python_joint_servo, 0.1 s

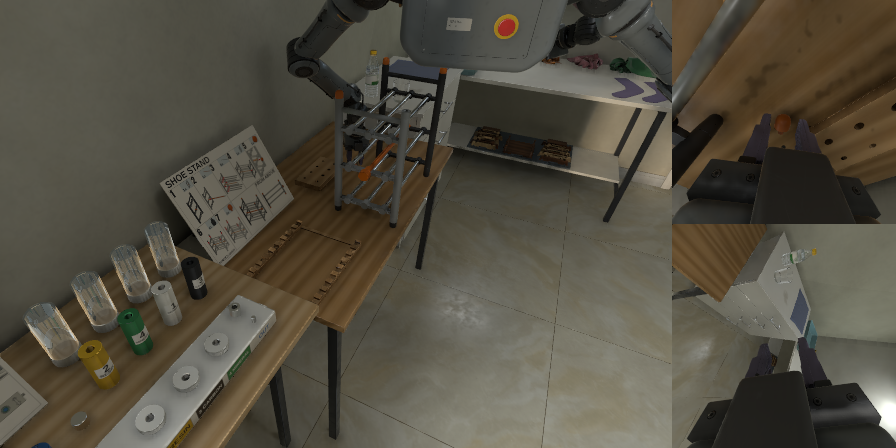R joints 2 55 -2 121 -48 -13 -28, 520 -253 468, 67 55 -50, 37 34 87, 40. L joints 27 44 -70 75 -43 -33 -60, 380 324 41, 8 3 -100, -39 92 0, 37. Torso joints 624. Base. Camera -1055 100 862, 77 16 -62, 21 -98 0
right.servo_j([0.042, 0.960, -0.032, 2.105, -0.837, -0.220, -0.490])
right.gripper.move(0.040)
left.servo_j([0.475, 0.773, -1.226, 1.304, -0.743, -0.571, -1.039])
left.gripper.move(0.037)
torso.move(0.624)
base.move(0.000, 0.000, 0.000)

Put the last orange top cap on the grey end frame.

left.servo_j([0.473, 0.736, -1.243, 1.227, -0.697, -0.545, -1.080])
